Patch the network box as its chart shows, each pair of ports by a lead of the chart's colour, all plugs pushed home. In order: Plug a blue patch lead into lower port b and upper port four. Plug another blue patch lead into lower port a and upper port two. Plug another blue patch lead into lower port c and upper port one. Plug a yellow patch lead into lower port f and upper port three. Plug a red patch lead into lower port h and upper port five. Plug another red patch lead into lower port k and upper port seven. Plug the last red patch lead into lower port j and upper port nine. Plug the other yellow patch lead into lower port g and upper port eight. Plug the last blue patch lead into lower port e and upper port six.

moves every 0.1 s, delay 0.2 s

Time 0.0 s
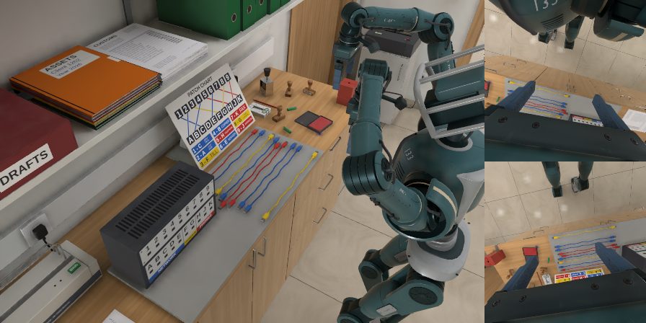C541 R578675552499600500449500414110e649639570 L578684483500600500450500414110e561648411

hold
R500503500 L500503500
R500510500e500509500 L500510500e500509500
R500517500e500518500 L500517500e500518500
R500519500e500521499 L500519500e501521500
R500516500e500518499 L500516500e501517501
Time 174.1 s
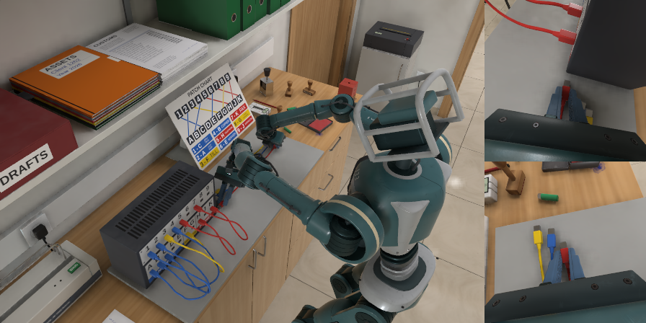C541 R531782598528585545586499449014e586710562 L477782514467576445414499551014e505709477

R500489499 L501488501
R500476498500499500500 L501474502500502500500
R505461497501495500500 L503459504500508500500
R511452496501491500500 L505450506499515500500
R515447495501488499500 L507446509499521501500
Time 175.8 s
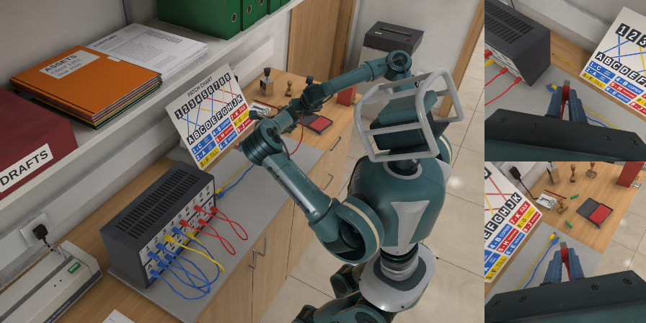C541 R550731584486578561598501521014e628673572 L495730534430569518525500597014e508668457

R506495487502484502500 L522495519502528502500e493500487
R504497490502487501500 L517496514501521501500
R503498493501492500500 L510498509501514500500
R501499497500497500500 L505499505501507500500
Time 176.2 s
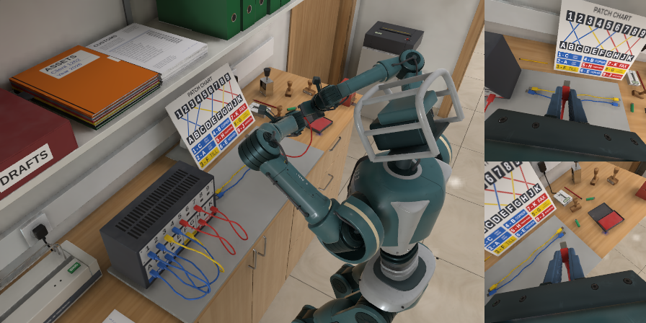C541 R553728578469575558589501546014e639674574 L506728543443565549565500576014e506666451

R500500499500499500500
L500500500500500500500
hold
hold
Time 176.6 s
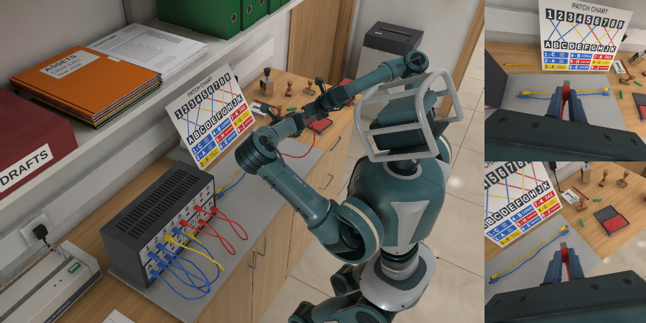C541 R554727576464574557585500553014e642674574 L509727545449564557575500566014e504667450

hold
B498502504
B493507516
B485515531
B478522546
B473527556
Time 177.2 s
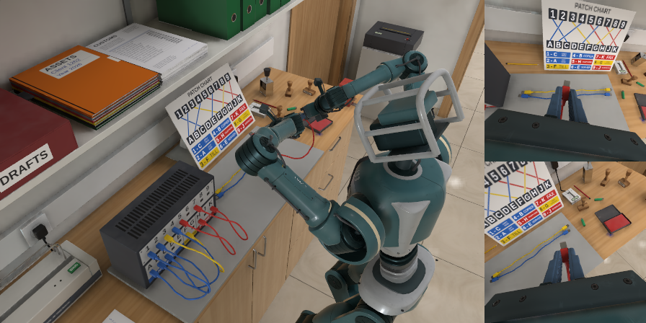C541 R552728574463575556584500555014e639674573 L507727542448565556573500568014e505667446

B470529561
B470528561
B472526558
B477523549
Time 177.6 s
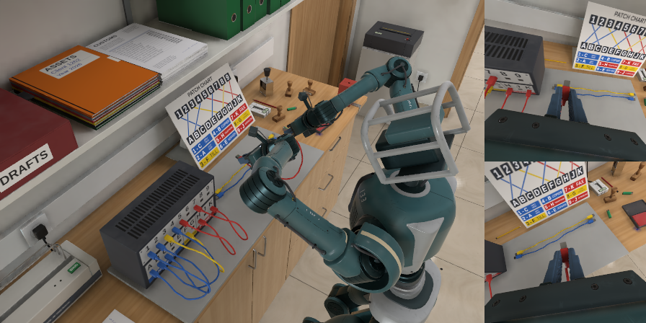C541 R534727546455574549574500567014e621674560 L495727508440565547561500579014e509667413

B483517536
B491509520
hold
hold
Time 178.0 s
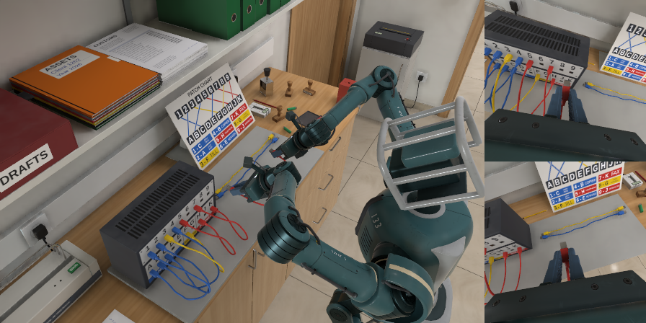C541 R523727519448574542563500578014e606674546 L490727474433564538549500587014e518667383

hold
hold
hold
hold
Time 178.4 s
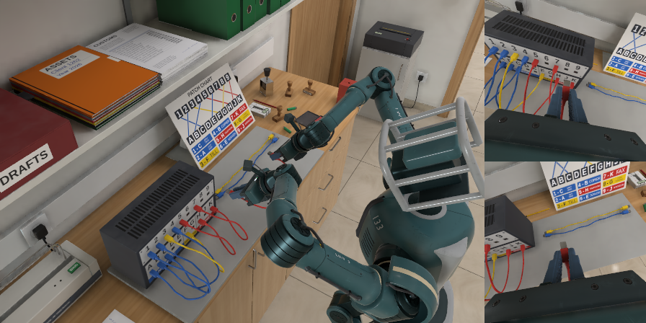C541 R522727518447574541562500579014e605674545 L490727473433565536548500588014e519667382

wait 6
L500500501
hold
hold
hold
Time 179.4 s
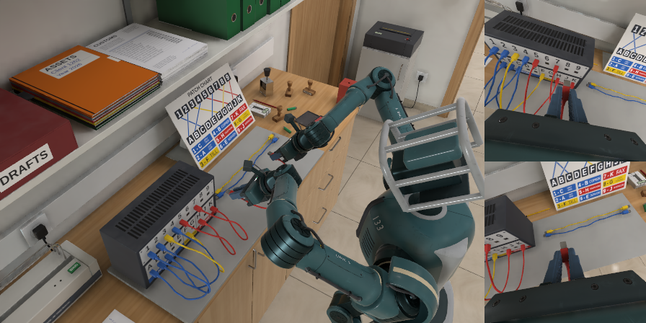C541 R522727517447574541562500579014e605674545 L490727473433564536548500588014e519667382

R499502500500499500500 L497510503499501499500
R499505499 L493523506498502497500
R498508499500498500500 L488536509498502496500
R496509499500497500500 L485546510497503495500e488523515
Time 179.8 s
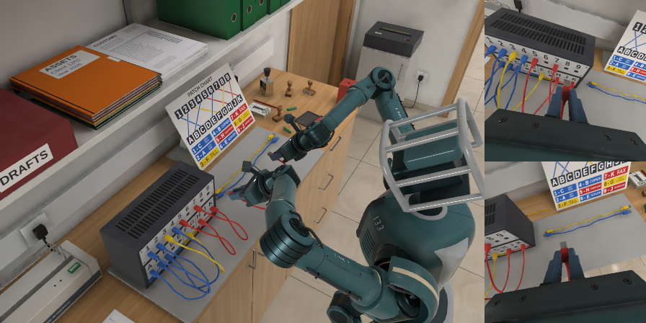C541 R522728517447574541561500579014e605674545 L489730474434566536549500587014e518668382

R496511499500497500500 L484551511496504494500e488526517
R497511499500497500500 L485550512496504495500e489528517
R498509499500497500500 L486546511497503496500e491528516
R498508499500497500500 L487539510498503496500e493526514
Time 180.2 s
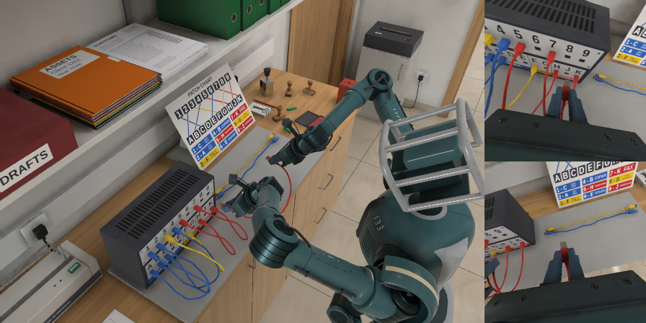C541 R520732517446574539558500581014e604676546 L483750479441573536553501585014e513678389

R499506499 L487530509
R500505500 L487523508499501499500
R500503500 L489514507
L491506506
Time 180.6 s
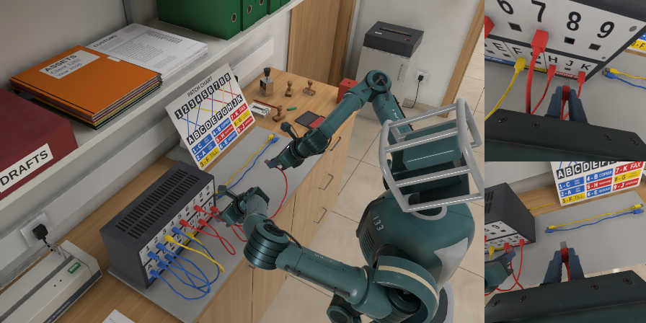C541 R520735516444574537555500583014e603678547 L476766483446576535555501583014e509690395

R500500500 L494502504
L497500503
hold
hold
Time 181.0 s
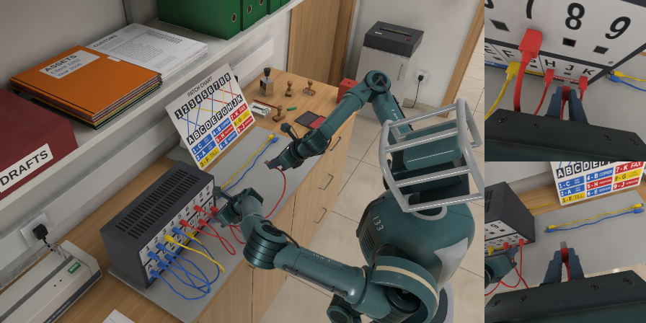C541 R520736516444574537555500583014e603678547 L473769486446577535556501583014e509694398

L500500500
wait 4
L497501500
L495501501
L495500501
L495499502
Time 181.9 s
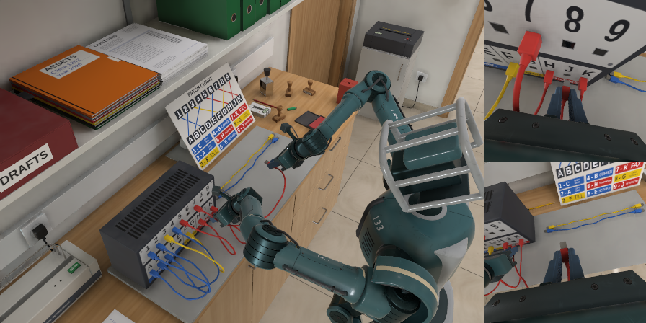C541 R520736517444574537556500583014e603678547 L472769486446577535556501583014e509694399

L495500503
L495500503
L495500503
L495500503501500500500
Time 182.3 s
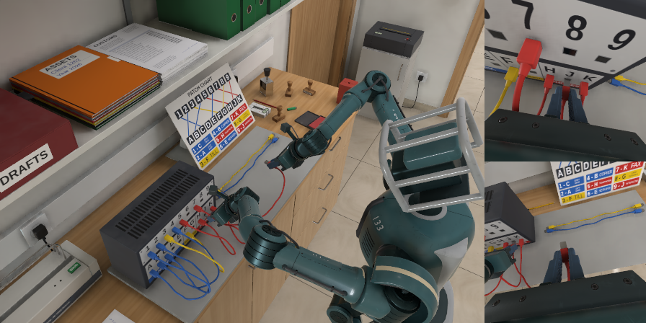C541 R520736517444574537556500583014e603678547 L470769487446577535556501583014e509695400

L494501504
L493501504
L493501504500500500500
L492502505500500500500
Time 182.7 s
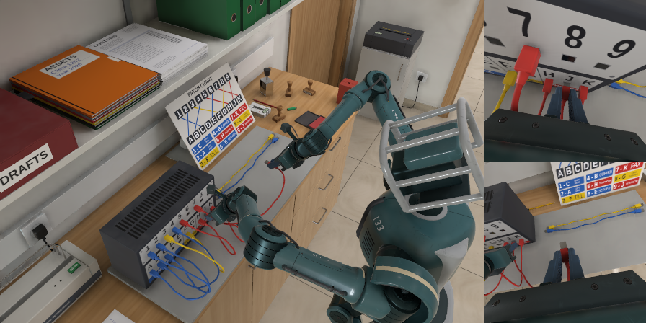C541 R520736516444574537556500583014e603678547 L469769488446576536556500583014e509696400

L490502505
L490502506
hold
R498502501 L491502505
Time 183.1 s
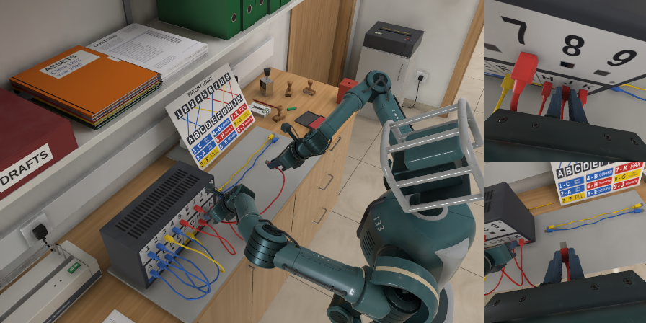C541 R520736516444574537556500583014e603678547 L467769489447577535555500583014e509697401

hold
hold
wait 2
L495502503
L498502501501500501510e500498499
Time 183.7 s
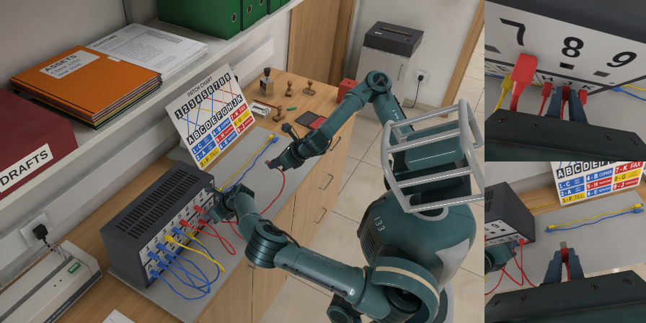C541 R520736516444574537556500583014e603678547 L467769489447578534555501583014e509697402

L498502501501500501508e501497500
hold
L500500500
L502499499
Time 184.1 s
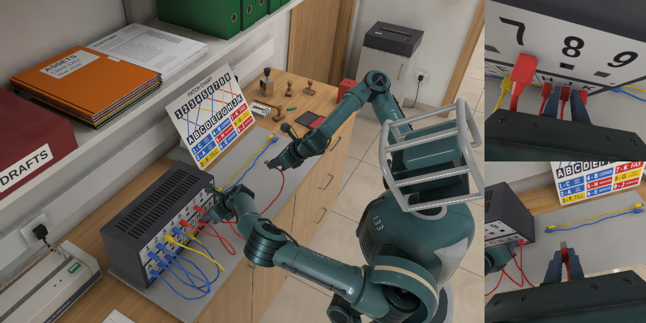C541 R520736517444574537556500583014e603678547 L467769489446577535555501584022e509697402

L510497493
L521491487
R499500499 L530476482
R498500498 L534462479
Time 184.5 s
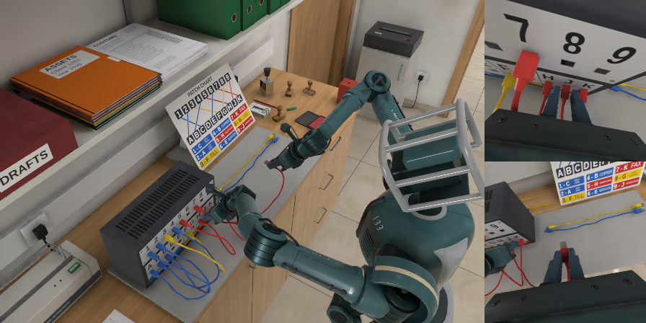C541 R520736517444574537556500583014e603678547 L469769488446577535555500583022e509695400

R497500497 L530451479e509462473
R493500494 L522447479e512463473
R482501485499500498500 L509451470500498500500e510470465
R469502475497500496500 L495460458501495501503e509478457
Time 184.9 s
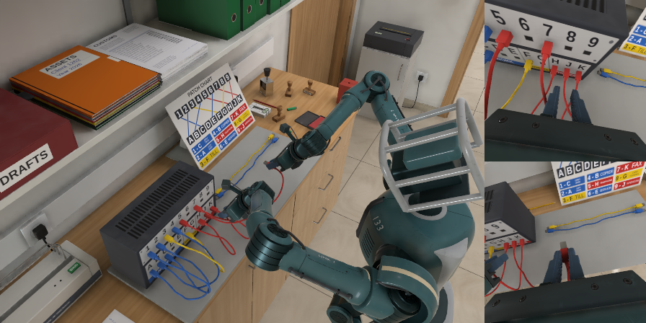C541 R519736516444574537556500583014e602678546 L482753479446576535555500583022e511682390

R460503467497499496500 L483472449502493502500
R456504464497499496500 L476480444502492503500
R454503463496499496500e455503463 L472484443501492503500e508501449
R454504463496499495500 L472485444501492503500e511503452
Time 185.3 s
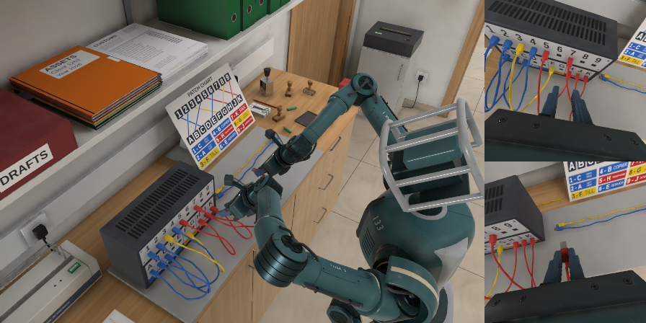C541 R506737506448578535555500583014e587676538 L481736462442574533550500587025e515672371

R458507468497499496500 L476487451501493502500e511506459
R462511476497499497500 L481489460501494502500e509507468
R470518490 L487493475e505507480
R479524502 L494497489e501506491
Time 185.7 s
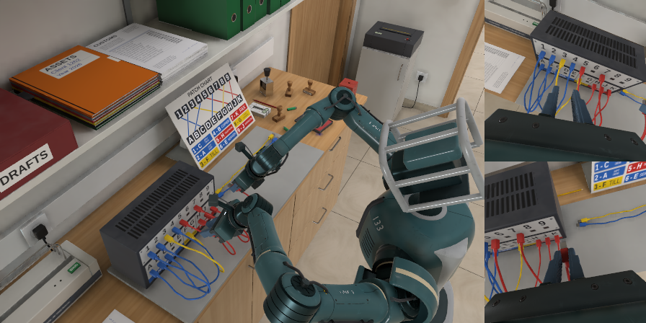C541 R487739490454584530555500584014e569680521 L469729438436571528540499592025e519674350

R485520508 L499499498499499500500e499504498
R488511508500500500500 L500500500e499501501
R493504505
R497501503
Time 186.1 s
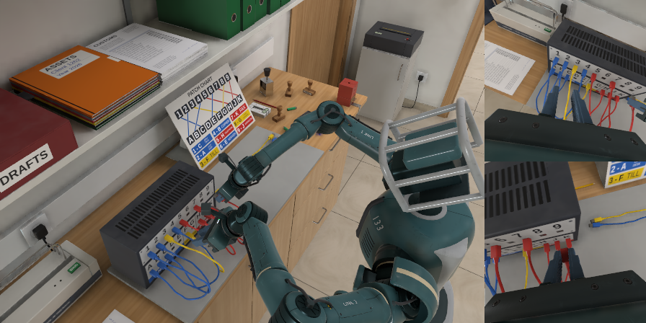C541 R476748489455585528554501584014e562687515 L466727431434570526537500593025e521676344

R499500502
hold
hold
hold
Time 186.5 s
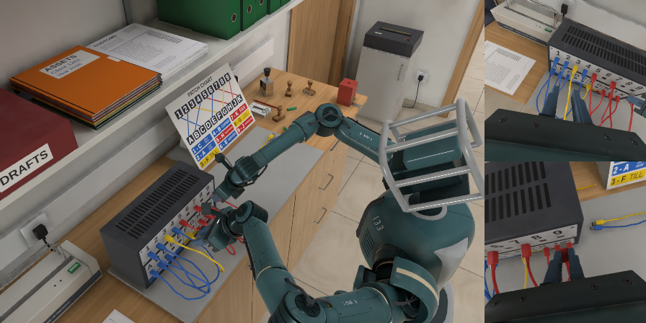C541 R474749490455585528554501584014e561689515 L466727431434570526536500593025e521676344

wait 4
R499499501
R496498501
R495498501
R495499501
R495500503500500501500
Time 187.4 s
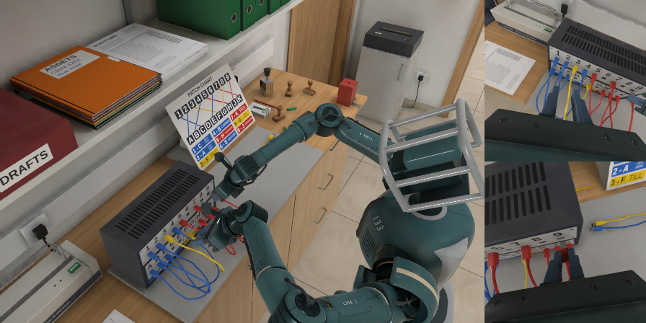C541 R473748490455585528554501584014e560689514 L466727431434570526536500593025e521676344

R496500503
R496500503
R495501504
R494500505
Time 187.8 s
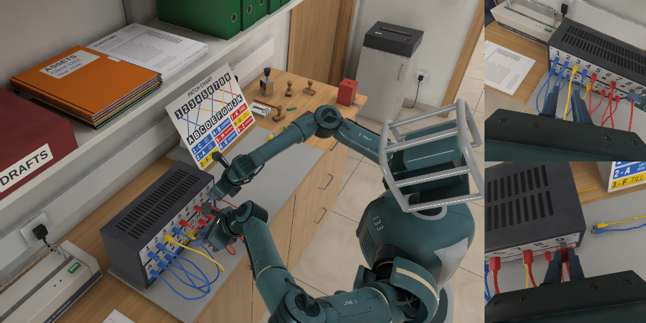C541 R471748491455584528554501584014e560689514 L466727431434570526536500593025e521676344

R493501505
R493501505
R492501506
R491501508
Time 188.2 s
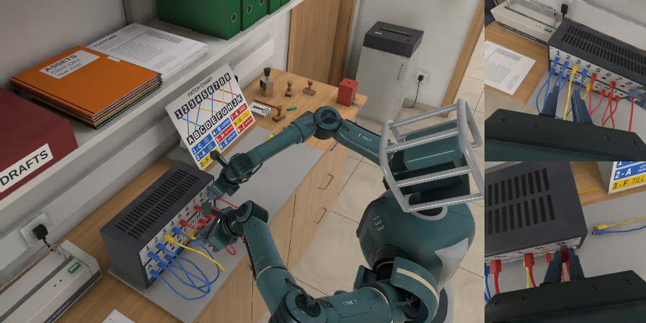C541 R470748492455585528554501584014e559690513 L466727431434570526536500593025e521676344

R491501508
R492501507
L498501501
hold
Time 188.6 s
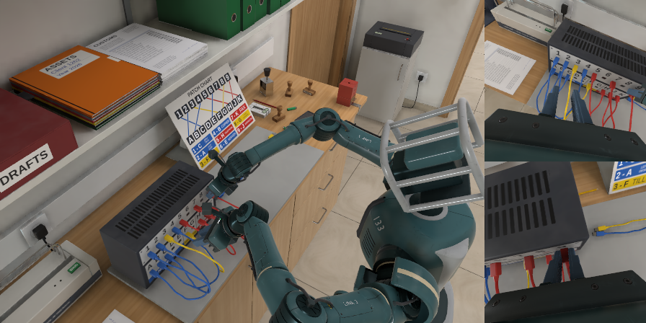C541 R469748493456585528554501584014e559691512 L466727431433570526536500593025e521676344

hold
R495501505
R497501503501500502511
R498501503
hold
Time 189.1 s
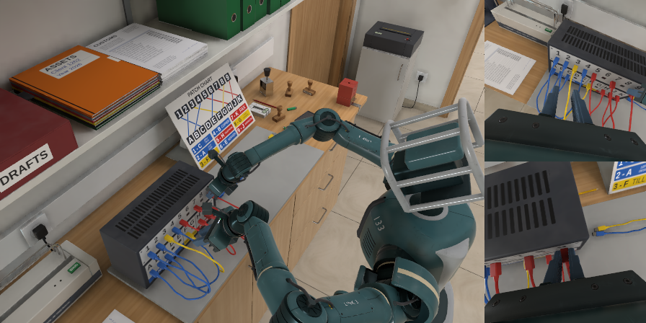C541 R469748493456585528554501584014e559691512 L466726431433570526536500593025e521676344

hold
R499498501 L500500500500499500500
R503491498 L500500500500496500500
R509481495 L500500500500492500500
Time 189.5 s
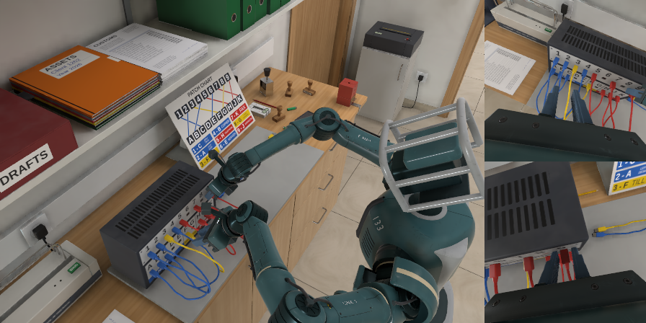C541 R469748493455585528554501584025e559691513 L466727431434570526536500593025e521676344

R519469492500501500500 L502500500500486500500
R527462493500503500500 L507500500500482499500
R537467505501508500500 L517500500500478497500
R544477517501512500500 L527500500500475495500
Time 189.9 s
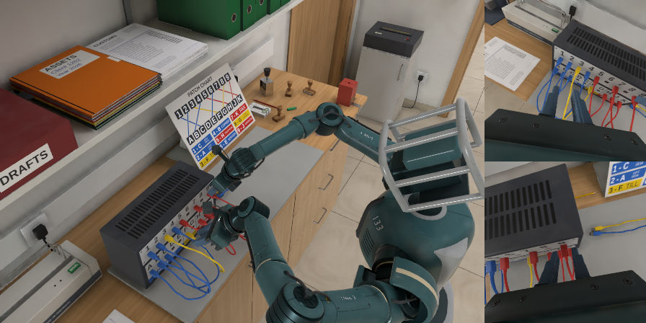C541 R473740491455584529555501584025e562686514 L466727431431570517524500597025e520674349

R547487527500514500500 L533499500500475494500e503482531
R548494533500516499500 L536500499500476493500e505484528
R548498535500517499500e531488524 L537500499501477492500e504488525
R547498534500516499500 L536501499502477493500
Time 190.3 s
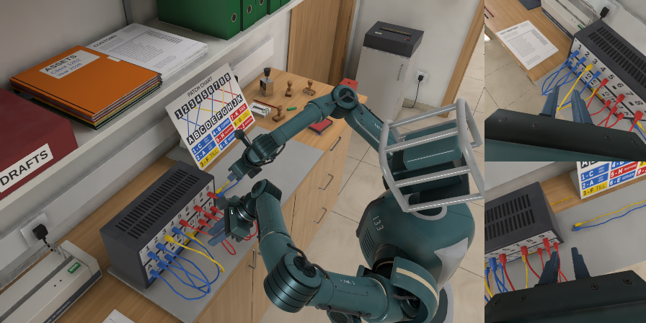C541 R491729497459584536567501574025e573675523 L476727431434575493488499599025e520668361

R546498533500516499500 L535501499503478493500
R542498530501515499500 L532500499503480494500
R531499523501511499500 L524500499502485495500
R521500515500508499500 L516501499501490497500
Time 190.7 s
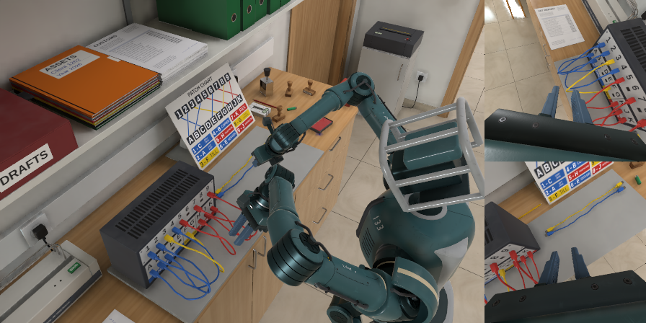C541 R512728512469584545583501556025e587672534 L493727430448582474455499589025e521664371

R511500508 L507501500501495498500
L502500500
hold
L500500500500500500500
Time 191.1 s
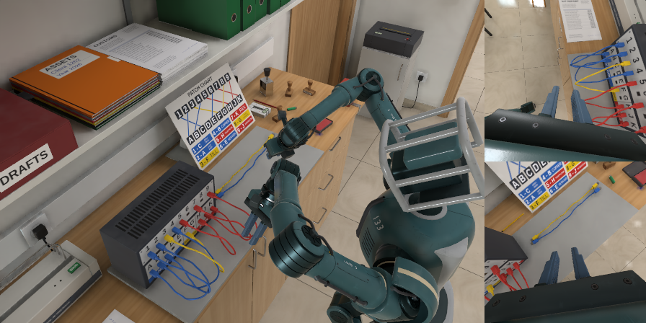C541 R522727519475584548589500546025e594672539 L500727430457585468441500580025e522663373

B501499499
B504496495
B510491487
B517484478
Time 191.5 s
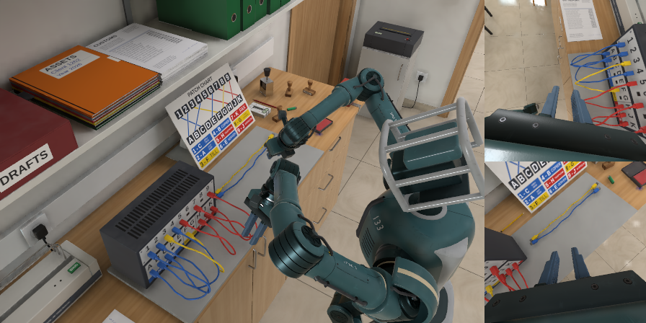C541 R522727519475584549589500545025e594672539 L500727430457585469440500580025e522663374

B523477469
B528472462
B532468458
B534466455
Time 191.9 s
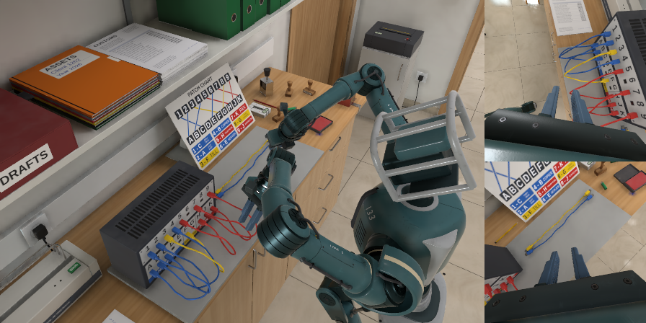C541 R524727534479584550592500540025e598672549 L497727446455585472446499584025e515663388

B534465453
B533466454
B531468458
B528472462
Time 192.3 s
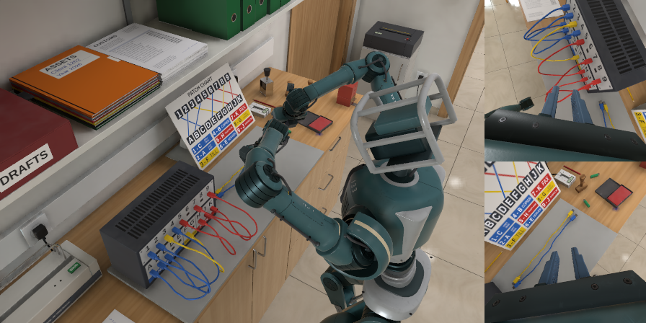C541 R533728565486584552596500527025e608672570 L494727482452585478458500591025e504663422

B524477468
B518483476
B511490485
B504496494
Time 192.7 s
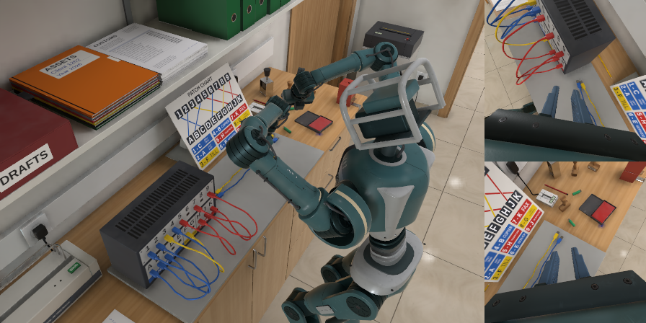C541 R545728591492584554599500515025e619672586 L496727513449585483469500595025e499663453

hold
hold
hold
hold
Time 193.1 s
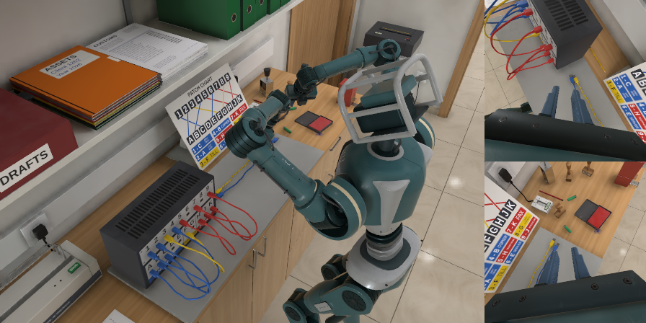C541 R548727596493584554599500512025e622672590 L497727520449585485471500596025e498663459

hold
hold
hold
hold
hold
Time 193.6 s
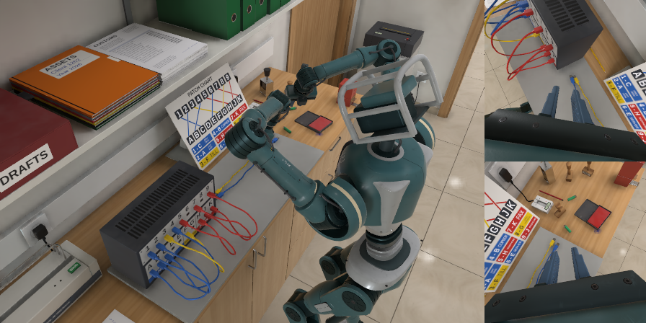C541 R548727596493584554599500512025e622672590 L497727520449585485471500596025e498663459

R500500499 L500500499
hold
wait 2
R493510502500504500500 L495510504500496501500
R486521503499510500500 L490521508499490501500
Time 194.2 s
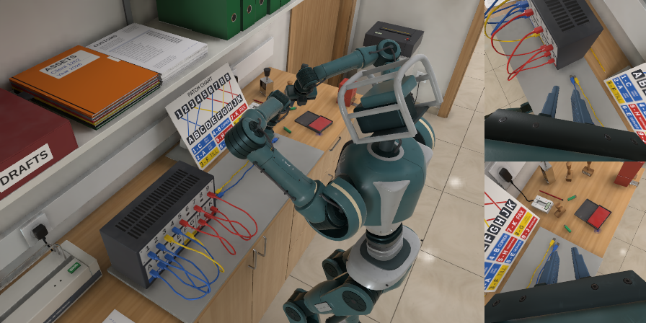C541 R548727596493584554599500512025e622672590 L497727519449585485471500596025e498663459

R478533506498515500500 L484533513499485501500
R474540508498519500500 L480541516499481502500
R471544507498522500500 L479546517498479503500
R470546507498522501500 L478548518498478503500
